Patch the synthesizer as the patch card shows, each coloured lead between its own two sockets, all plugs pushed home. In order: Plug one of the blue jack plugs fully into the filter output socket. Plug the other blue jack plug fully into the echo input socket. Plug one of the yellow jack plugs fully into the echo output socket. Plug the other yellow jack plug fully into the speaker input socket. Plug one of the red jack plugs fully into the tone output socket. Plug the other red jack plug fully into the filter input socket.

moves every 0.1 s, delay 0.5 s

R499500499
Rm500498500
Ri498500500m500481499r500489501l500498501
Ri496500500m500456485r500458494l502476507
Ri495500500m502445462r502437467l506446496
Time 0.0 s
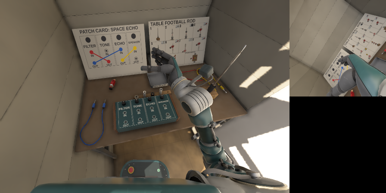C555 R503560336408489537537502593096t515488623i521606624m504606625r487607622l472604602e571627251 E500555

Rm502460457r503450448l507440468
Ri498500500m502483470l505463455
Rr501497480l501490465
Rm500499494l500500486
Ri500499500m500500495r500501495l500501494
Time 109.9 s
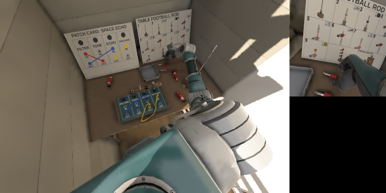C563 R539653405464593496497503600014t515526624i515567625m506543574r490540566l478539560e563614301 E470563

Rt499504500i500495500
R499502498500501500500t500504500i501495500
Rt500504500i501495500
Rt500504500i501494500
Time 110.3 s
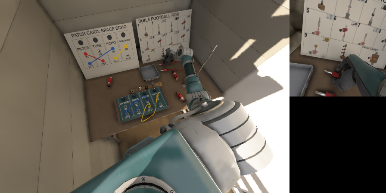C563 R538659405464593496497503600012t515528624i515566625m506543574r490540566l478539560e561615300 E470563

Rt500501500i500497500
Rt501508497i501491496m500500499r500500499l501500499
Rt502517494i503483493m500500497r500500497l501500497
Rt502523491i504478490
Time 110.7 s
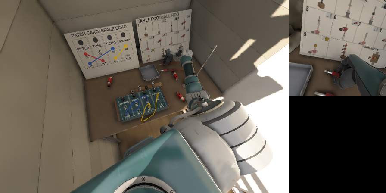C563 R538660406464593498498502600004t515533624i516561626m506543574r490540566l478539560e560615301 E470563

R500499498m500500497r500500497l501500497
R501495498m500500497r500500497l501500497
R503490499m500500497
R505485499t502516495i503486495m500500497r500500497l500500498
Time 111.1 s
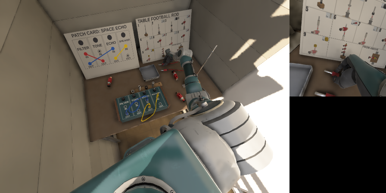C563 R538660406464593498498502600002t515534624i516558625m506544574r490540566l479539559e560615300 E470563

R508482499t501510497i501491497m500500497l500500498
R508481499i501491497m500500497r500501497l500500498
R506486500m500500497r500501497l500501498
Rm500500497
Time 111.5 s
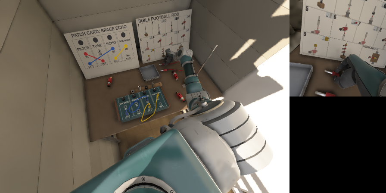C563 R539659405464593497498503600001t515535624i516557625m506544570r490540562l479539555e560615300 E470563

hold
Rt502510497m500501498r500501499l500501499
hold
R501498498500500499500t502512496i502489496r500501499l500501499
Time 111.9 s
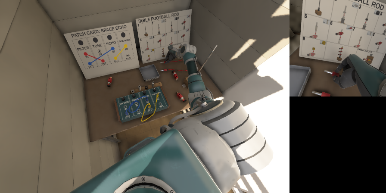C563 R541653406464593497498502600001t515535624i516558625m506544566r490540559l479540553e563614300 E470563

R503496497500501496500i502488496r500501499
R507492496501501491500r500502499
R511487495501502487500
R514483493500501484500
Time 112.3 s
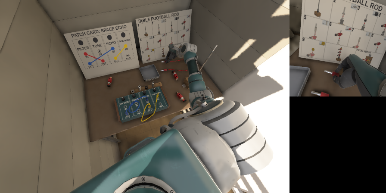C563 R542652406464593497498503600002t515535624i516558625m506545563r490541557l478541551e563613301 E470563

R515480492500500481500t501514495i502486495
R516475492501499480500t502517494i503484494
R516472491501498480500t502519493i503481492
R515468490501496481500t502522491i503478490
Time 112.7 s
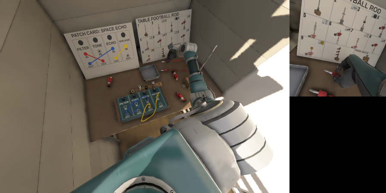C563 R544650405472596498499502600002t515535624i516558625m506545563r490543556l478542551e565613300 E470563

R514466489501494482500t503524490i503476489
R514463489501492482500t504527488i504474487
R513461489501491482500
R512459488502489483500
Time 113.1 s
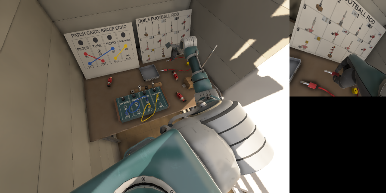C563 R551642403498600499500501600001t515535624i517558625m506545563r490543556l478542551e570610300 E470563

R512458487503488484500t506523491i504477490
R512458487503488485500t506521492i504480492
R511458487504488486500t504513496i502488496
R511459486504487486500t502512496
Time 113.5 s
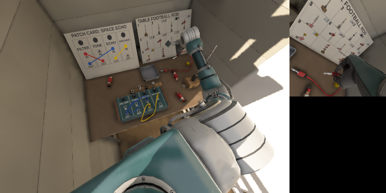C563 R558628399523597501491501600000t513536624i517558625m506545563r490543556l478542551e577605300 E470563

R511459485505487486500i496487495
R509461485506487487500t503512496i500488495
R505464484506486488500
R501467484505485490500
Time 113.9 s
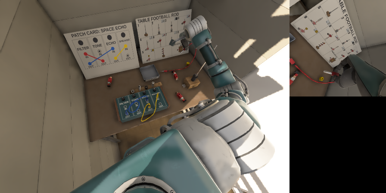C563 R564611395543589510475501597000t516536624i522557626m506545563r490543556l478542551e586596300 E470563

R497470483505484491500
R493472484505483493500
R489474484505482494500
R486475484504481495500t500512496
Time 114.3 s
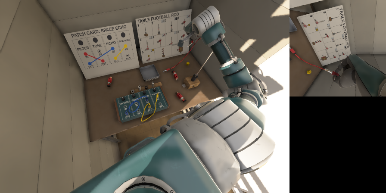C563 R568595390556579526457500591001t517535624i516558625m506545563r490543556l478542551e595589296 E470563

R485476484504481496500
R484477484503481497500
R484477484503481498500
R484477483503481498500t499511496
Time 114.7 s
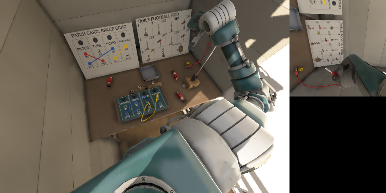C563 R566582385556569545438500578001t518536624i516558625m506545563r490543556l478542551e598588290 E470563

R485476482503481498500t499513495i502486495
R486476481503481499500t499512496i502488496
R487475479503481499500t500515495i503485494
R489474477503480499500t500517494i503482493
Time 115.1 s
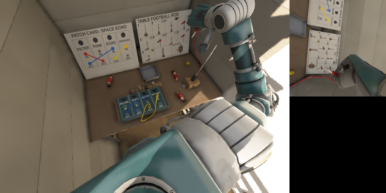C563 R560573379545564562419501559001t517536624i516558625m506545563r490543556l478542551e599589287 E470563

R491472474503480499500t501520492i504479491
R495471471502481500500t501522491i504477490
R499470468501482500500t502525489i503475488
R502472469501485500500t505525489i500474487
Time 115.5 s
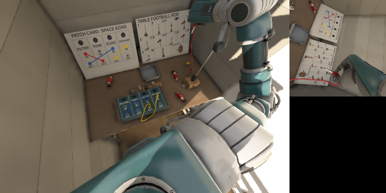C563 R553563373528560575406500535001t516535624i516558625m506545563r490543556l478542551e599589287 E470563

R505477472500488500500t508525489
R506483477500492500500i504475488
R506486482499494500500
R505489485499496500500
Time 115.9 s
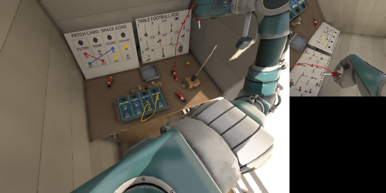C563 R549552363507557582400500508000t512537623i519557625m506545563r490543556l478542551e599589289 E470563

R505490486499497500500t503515494i502485493
R504493489t503515494i502486493
Rt501495503i498506503m500499512r500497510l501497509
R500499498500500500500t501499503i499503503
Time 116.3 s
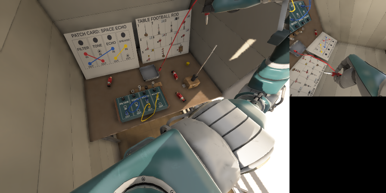C563 R551543352494556583400500492000t513536623i517557625m506545563r490543556l478542551e599586291 E470563

Rt501500502i499501502
Rt501504501i501496500
Rt501511496i502488496m500500499r499500500l500501499
Rt502522491i504477490m500500497r500500497l500500498e504499494
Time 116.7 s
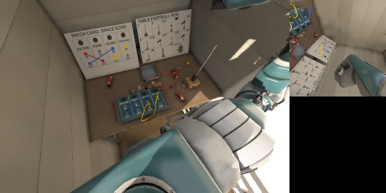C563 R553540348491557582401500489000t514542622i517551623m506545563r490543556l478541551e599584292 E470563

Rt503524489i505476488r500500497l501500497e509496487
Rt502515494i502485494m500500497r500500497l501501497e512493482
Rt502505498i501495498m500500497r500500497l501501497e512493481
Rt501503498i501497499m500500497r500500497e511492482
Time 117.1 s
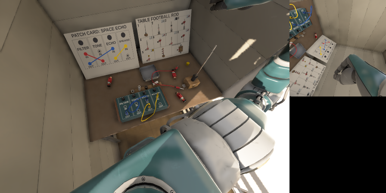C563 R553540348491557582401500489000t515541625i517553626m506544574r490540565l479539560e599584292 E470563

Rt501503498i501497499m500500497r500500497l500500498e511492481
Rm500500497r500501499l500501499e511491481
Rm500500499e510490482
Re509490483
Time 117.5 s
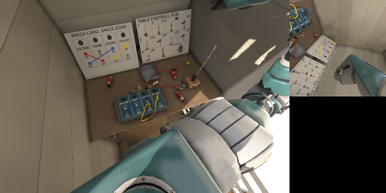C563 R553540348491557582401500489000t514542624i516552626m506544571r490540562l479540556e602583288 E470563

Rt501503499m500500501r500500501l500500501e509489482
Re509488481
Re508488481
Ri501497499e508487480
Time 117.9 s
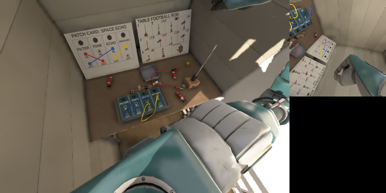C563 R553540348491557582401500489000t514541624i517552626m506544567r490541559l479540554e606578281 E470563

Re506489484
hold
R499499499
hold
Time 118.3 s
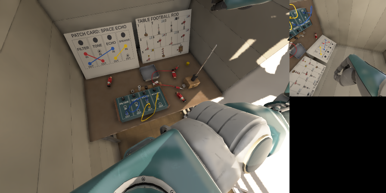C563 R553540348491557582401500489000t514541624i517552626m506544567r490541560l478541555e610573274 E470563

hold
R497508502500501499500i500498499m500500501
R495518505500503499500t501497500i500504501m500500503r500500502l500500501e497513498
R492532509499507500500t500489500i498512501m500499505r500499503l500500502e494522497
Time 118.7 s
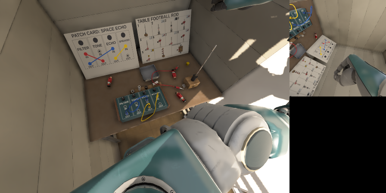C563 R553540348491557582401500489000t514541624i518552626m506544568r490541560l478541555e612569269 E470563

R491541512498510500500t500484500i498516500m500500505r500498504l500500503e494523493
R490548514497511500500t500488500m500500504r500499503l500500502e494523489
R490551515497512500500l500500502e495518488
R490553517497513500500i499502500r500501502l501499502e497511488
R491554517497513500500e496511491
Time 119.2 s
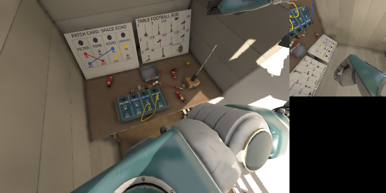C563 R552544349493557582400500492000t515539624i518554626m506544570r490541561l478541555e612571269 E470563

R493554518497512500500t500500501e494514496
R494554518497512500500t500501501e495512499
R495554519497513500500
R495553520497513500500
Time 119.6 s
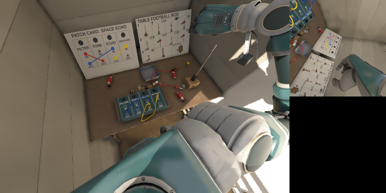C563 R549564355506561579400500508015t515526624i516569626m506544574r490540565l478540558e610579265 E470563

R497553521498513501500
R499553522498513501500
R502553522497513501500
R504552524497513501500
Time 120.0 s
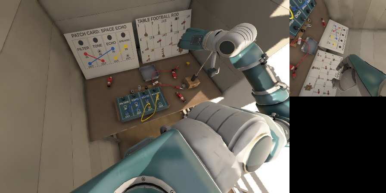C563 R547587363520564574403501525015t515526624i515569626m506544575r490540566l479540559e608584264 E470563

R506552524497512501500
R508551524497512501500
R511549524498512502500e476530509
R512547523498512502500
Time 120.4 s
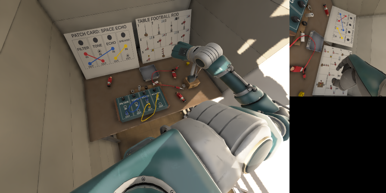C563 R547609371532567567409502542015t515526625i515569626m506544575r490540566l479540559e606588268 E470563

R512541518498509501500
R511533514499506500500
R509525510
R506519506
